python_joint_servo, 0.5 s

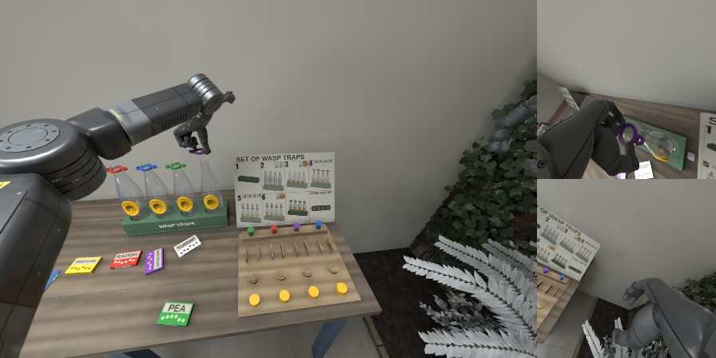R joints 125 79 -78 102 89 -101 26, 379 -441 480, 0 0 -100, 100 -9 0, 52, tips 15 13 124, 24 80 125, 7 80 125, -10 40 66, -21 39 59. L joints 106 19 -99 55 68 -95 87, 645 232 338, -1 0 -100, -57 -82 1, 20, tips 17 -22 107, 17 -70 108, 6 -44 65, -10 -42 58, -22 -40 53. Torso joints 355. Base. Head 0 36. Camera 84 -2 643, 80 0 -59, 0 -100 0
right.servo_j([2.180, 1.382, -1.357, 1.774, 1.550, -1.760, 0.452])
right.gripper.move(0.052)
right.move_thumb(0.015, 0.013, 0.124)
right.move_index(0.024, 0.080, 0.125)
right.move_middle(0.007, 0.080, 0.125)
right.move_ring(-0.010, 0.040, 0.066)
right.move_little(-0.021, 0.039, 0.059)
left.servo_j([1.858, 0.334, -1.731, 0.954, 1.181, -1.663, 1.515])
left.gripper.move(0.020)
left.move_thumb(0.017, -0.022, 0.107)
left.move_index(0.017, -0.070, 0.108)
left.move_middle(0.006, -0.044, 0.065)
left.move_ring(-0.010, -0.042, 0.058)
left.move_little(-0.022, -0.040, 0.053)
torso.move(0.355)
base.move(0.000, 0.000, 0.000)
head.move(0.002, 0.627)

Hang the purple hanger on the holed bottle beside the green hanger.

left.servo_j([1.849, 0.322, -1.732, 0.912, 1.170, -1.651, 1.506])
left.gripper.move(0.005)
left.move_thumb(0.016, -0.024, 0.105)
left.move_index(0.018, -0.065, 0.106)
left.move_ring(-0.010, -0.041, 0.059)
left.move_little(-0.021, -0.040, 0.053)
head.move(0.004, 0.629)
